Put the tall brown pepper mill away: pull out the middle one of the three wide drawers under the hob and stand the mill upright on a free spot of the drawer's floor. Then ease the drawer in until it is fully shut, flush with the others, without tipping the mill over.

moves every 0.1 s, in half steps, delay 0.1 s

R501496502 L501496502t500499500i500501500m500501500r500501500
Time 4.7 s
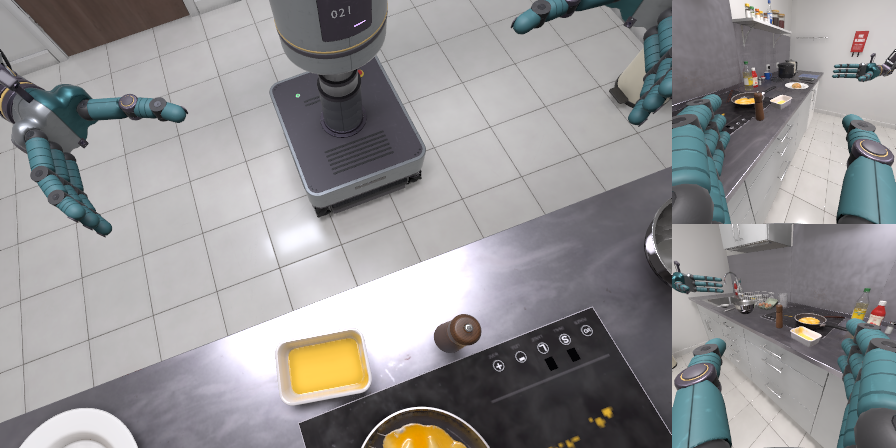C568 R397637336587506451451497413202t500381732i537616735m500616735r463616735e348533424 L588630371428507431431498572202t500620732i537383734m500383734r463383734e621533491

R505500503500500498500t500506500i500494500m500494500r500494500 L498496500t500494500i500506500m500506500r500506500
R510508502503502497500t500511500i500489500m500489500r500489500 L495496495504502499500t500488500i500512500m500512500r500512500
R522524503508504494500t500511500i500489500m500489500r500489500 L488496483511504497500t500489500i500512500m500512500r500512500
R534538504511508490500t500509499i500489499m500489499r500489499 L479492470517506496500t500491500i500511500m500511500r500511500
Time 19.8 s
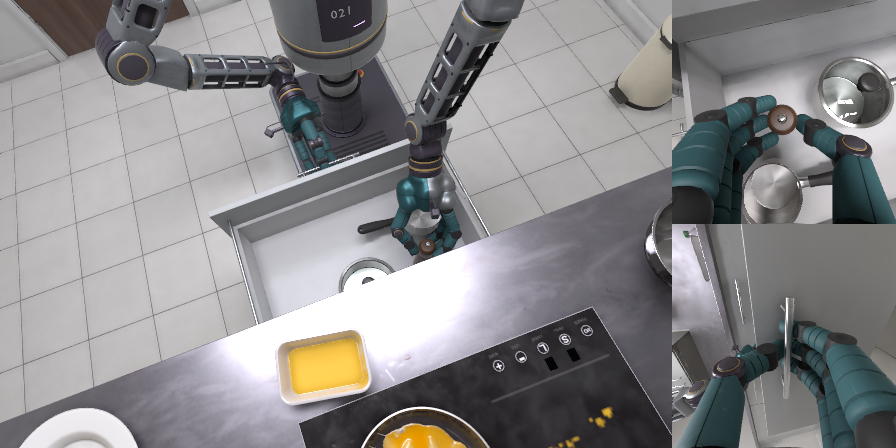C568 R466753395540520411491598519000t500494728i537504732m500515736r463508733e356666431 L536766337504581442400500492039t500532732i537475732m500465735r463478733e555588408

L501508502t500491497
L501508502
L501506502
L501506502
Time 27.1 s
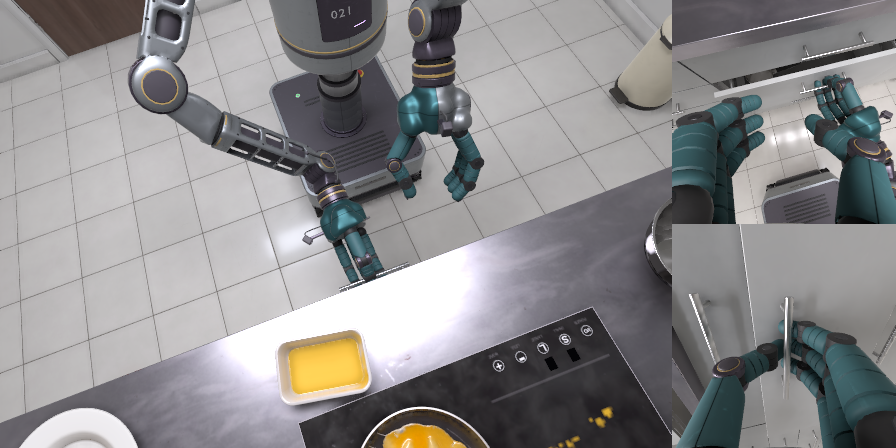C568 R499753307539521410492598519000t500494728i537503731m500515736r463506732e387656397 L534706355505581442400500492072t500552732i537451734m500451735r463451734e556529427

R509494463
R508494467
R507494473
R506494477
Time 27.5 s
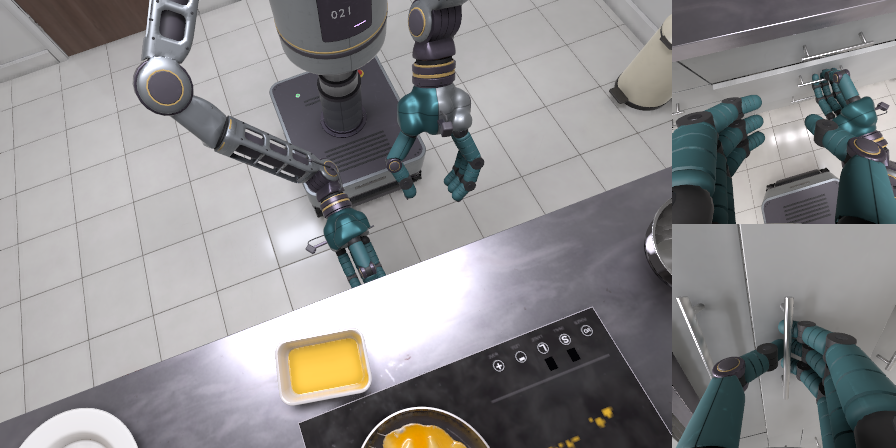C568 R501753301539521410492598519000t500495728i537503731m500515736r463506732e391655395 L534706354505581442400500492072t500552732i537451734m500451735r463451734e556529427

R503494480
R501494488
R499494496
hold
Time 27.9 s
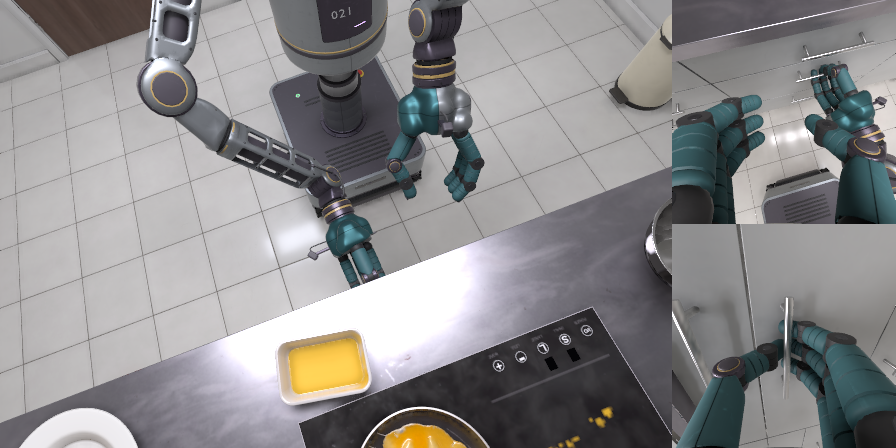C568 R503753297539520410492598519000t500494728i537503731m500515736r463506732e393655394 L534706354505581442400500492072t500552732i537451734m500451735r463451734e556529427

hold
Ri500494498
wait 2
R496494501
R499494498
R499494496
R500494494
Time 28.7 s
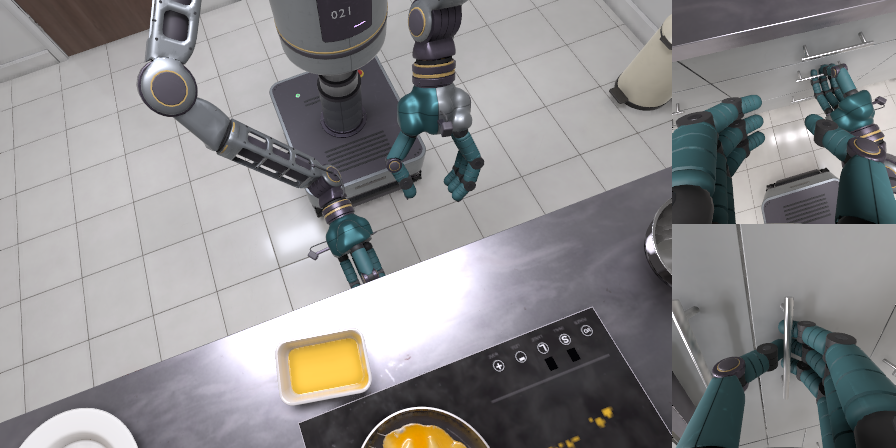C568 R503753297539521410492598519000t500495728i537503731m500515736r463506732e393655394 L534706355505581442400500492072t500552732i537451734m500451735r463451734e556529428

R500494490
R501494488
R500496502500500500500
R498494501
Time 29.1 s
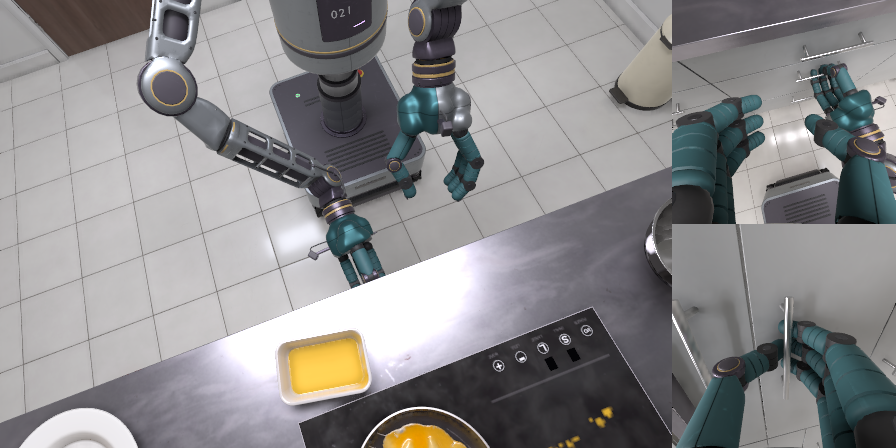C568 R503753297539521410492598519000t500495728i537503731m500515736r463506732e394654393 L534706355505581442400500492072t500552732i537451734m500451735r463451734e556529428

R498496500498498500500
hold
hold
hold
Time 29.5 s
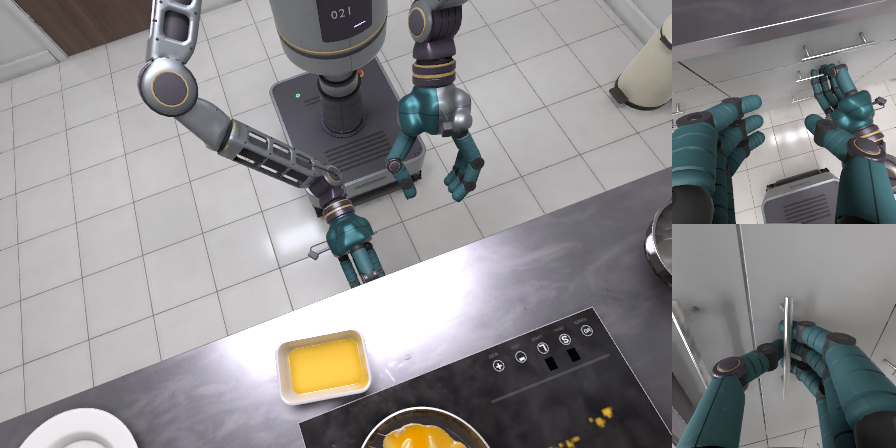C568 R503753297538521410492598519000t500494728i537503731m500515736r463506732e394655394 L534706354505581442400500492072t500552732i537451734m500451735r463451734e556529427

R495492503t500516491i500495498m500482493r500491496
R495492505t500507496i500498499m500492497r500496498
Rt500499500i500499500m500500499r500499500
Rt500499500i500501500m500501500r500501500
Rt500498500i500502500m500501500
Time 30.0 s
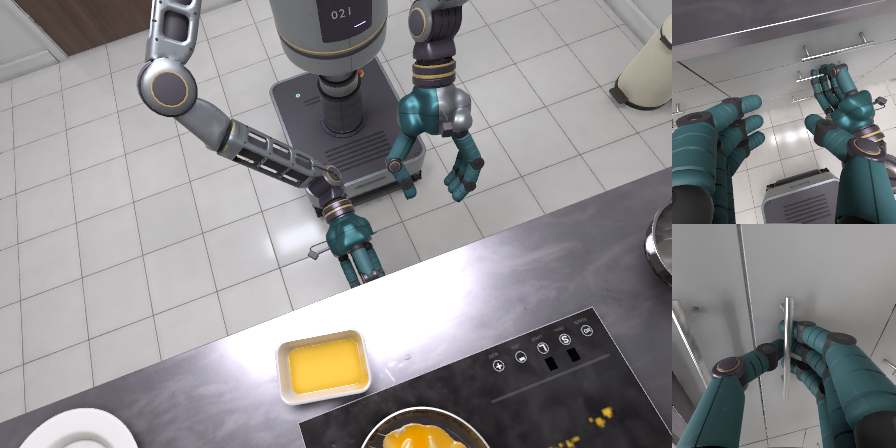C568 R503753297539521410492598519000t500494728i537504731m500516736r463507733e393655394 L534706354505581442400500492072t500552732i537451734m500451735r463451734e556529428

Rt500498500i500502500m500501500r500501499
R497496505500498502500t500496500i500503499m500503499r500502499
Rt500487502i500514501m500507499r500512500
R497496503t500480503i500523502m500511499r500516500
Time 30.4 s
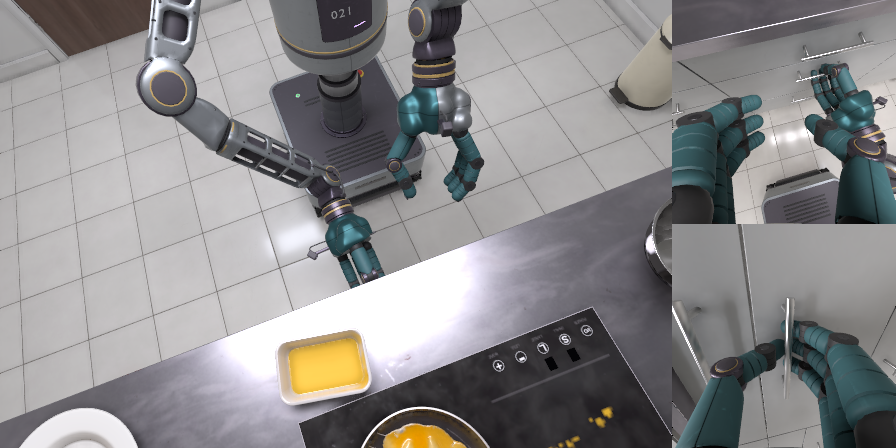C568 R502753297539520410491598518000t500491728i537508732m500518736r463510733e393654394 L534706354505581442400500492072t500552732i537451734m500451735r463451734e556529428

Rt500481503i500522502m500510499r500521500
Rt500484502i500511501r500512501
Rt500486503i500503501r500504502
Rt500487503r500499501
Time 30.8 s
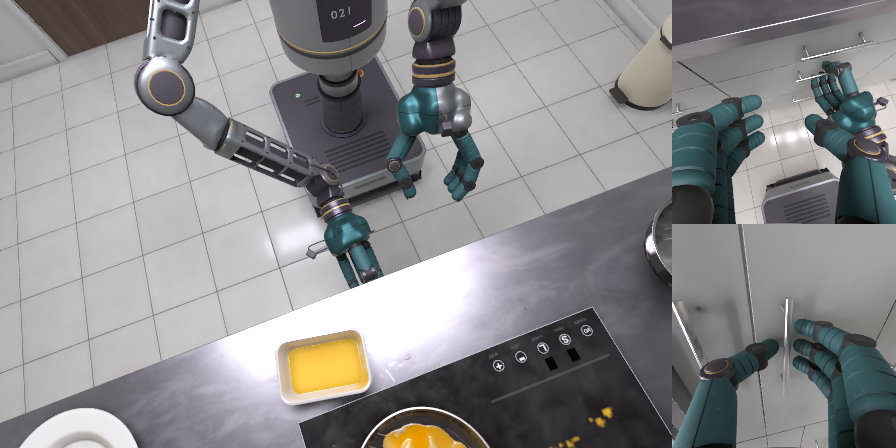C568 R502753298540521411491598519026t500475730i537530734m500529735r463530733e392654394 L534706355505581442400500492072t500552732i537451734m500451735r463451734e556529428

R500492500t500482503i500505500m500505500r500504500
R496490507t500474503i500510500m500511500r500510500
R490486524500500500500t500468502i500515500m500515500r500516500
R481482545t500471500i500513500m500513500r500513500
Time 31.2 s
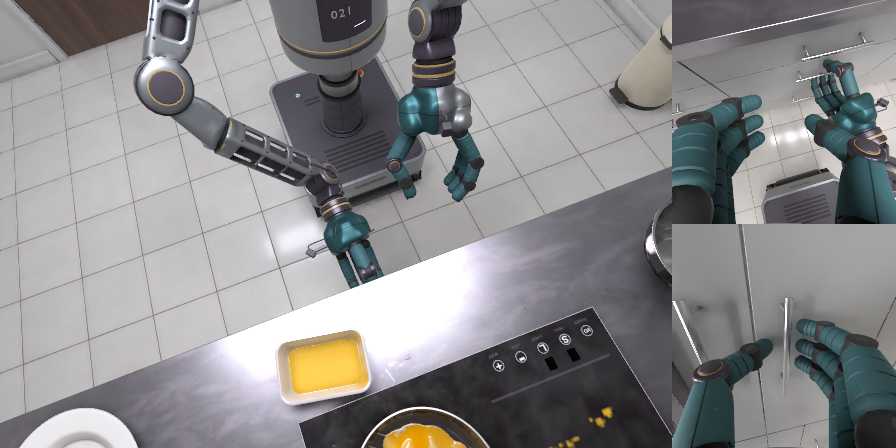C568 R501753299540520410491598518045t500462731i537535734m500535735r463534734e392654394 L534706354505581442400500492072t500552732i537451734m500451735r463451734e556529428

R473476565t500489500r500508500
R466470578t500505500
R465464582t500511500
R465462584t500509500
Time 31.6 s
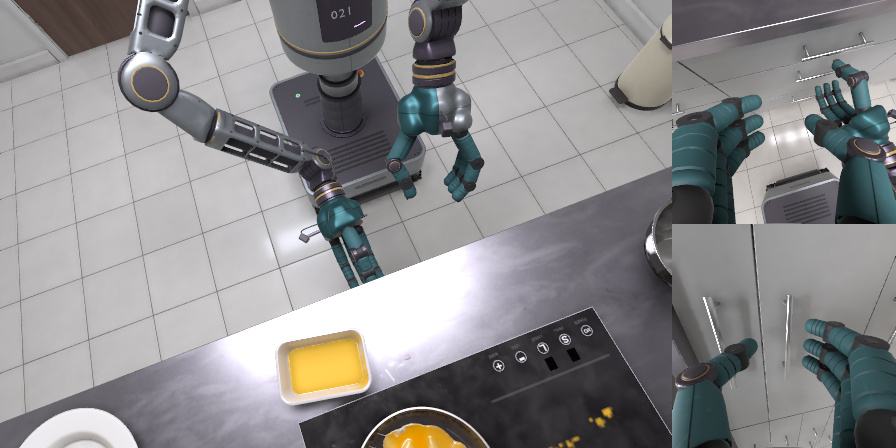C568 R495748312540522411490598520077t500442732i537547734m500548735r463547735e380650396 L534706354504581442400500492072t500552732i537451734m500451735r463451734e556529428

R468462579t500505500
R472462571e457496524
R478468556
R484476537
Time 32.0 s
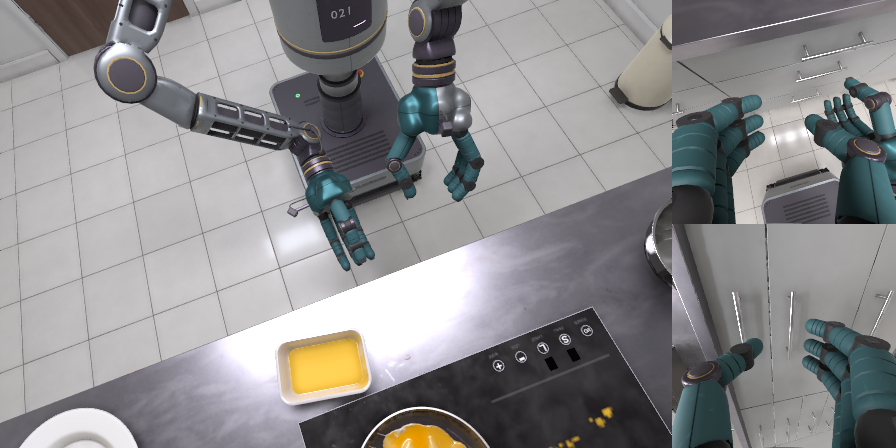C568 R489742326540522411490597520071t500448732i537548734m500548735r463547735e373647399 L534706355504581442400500492072t500552732i537451734m500451735r463451734e556529427

R493486519
R498492508
hold
hold
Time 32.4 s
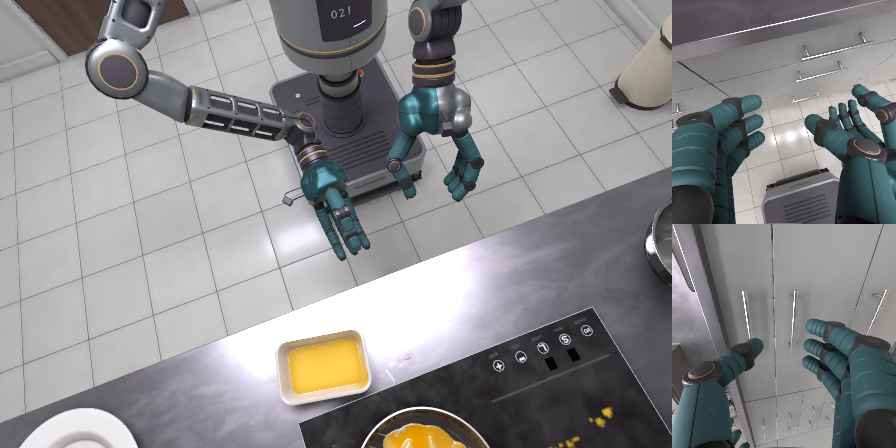C568 R487739331540521411491598519071t500449732i537548734m500548735r463547735e370647401 L534706354505581442400500492072t500552732i537451734m500451735r463451734e556529427

hold
hold
hold
hold
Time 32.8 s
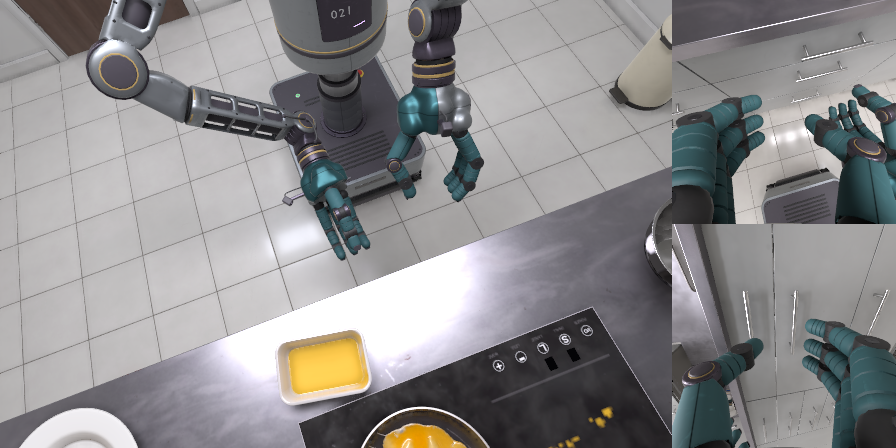C568 R487739331540521411491598519071t500449732i537548734m500548735r463547735e370647401 L534706354505581442400500492072t500552732i537451734m500451735r463451734e556529427

hold
hold
hold
hold
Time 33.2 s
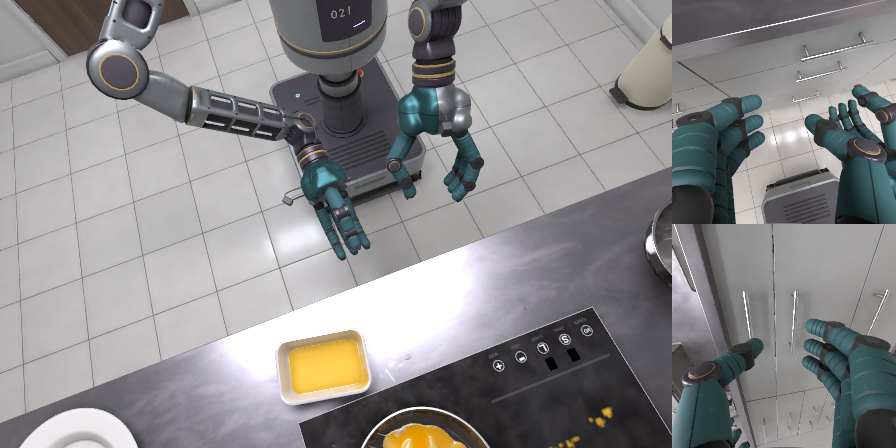C568 R487739331540521411491598518071t500449732i537548734m500548735r463547735e370647401 L534706354505581442400500492072t500552732i537451734m500451735r463451734e556529427

hold
